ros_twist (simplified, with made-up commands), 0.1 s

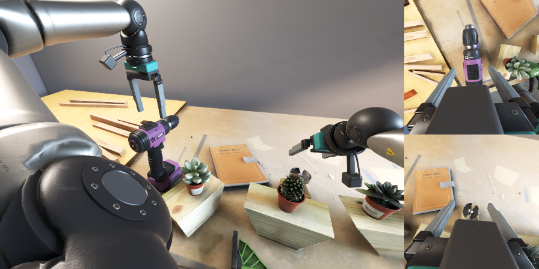R 531 266 187, 44 51 -74, 77 -64 1, 80. L 177 566 290, 6 3 -100, 47 -88 0, 80. Camera 57 77 498, 44 73 -52, 86 -52 0

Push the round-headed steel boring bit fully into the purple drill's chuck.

right_twist: {linear: {x: 0.000, y: 0.000, z: -0.035}, angular: {x: 0.00, y: 0.00, z: 0.00}}
right_gripper: {position: 0.080}
left_twist: {linear: {x: 0.001, y: 0.000, z: -0.035}, angular: {x: 0.00, y: 0.00, z: 0.00}}
left_gripper: {position: 0.080}
